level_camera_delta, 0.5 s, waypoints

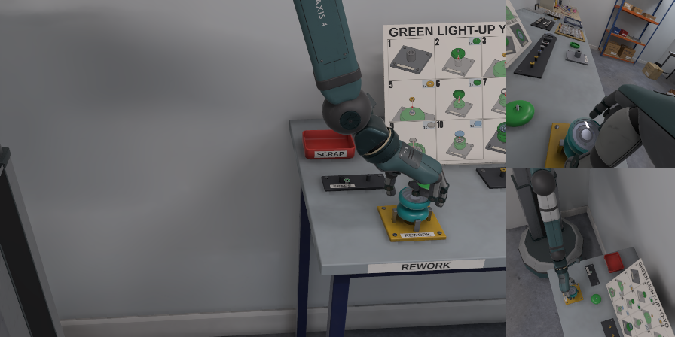R 278 563 793, 15 94 32, 91 0 -42, 46, tips 15 5 124, 15 89 126, 6 43 75. Camera 627, -1 53 85, 100 2 0

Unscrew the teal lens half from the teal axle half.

R497502498554544462499t500499500i500499500m500500500
